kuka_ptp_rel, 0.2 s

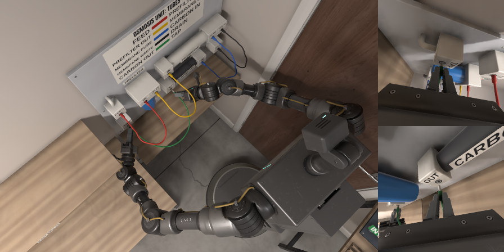R joints 45 4 -49 79 -29 -52 -84, 675 62 1058, 66 43 -62, 6 -85 -52, 9. L joints 35 46 -59 58 15 44 -24, 673 368 1049, 74 -67 7, -2 9 100, 9. Torso joints 914. Base. Camera 195 398 2321, 23 -20 -95, -64 -77 1

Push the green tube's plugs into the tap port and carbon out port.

R: GRIP(0.3)
L: GRIP(0.2)
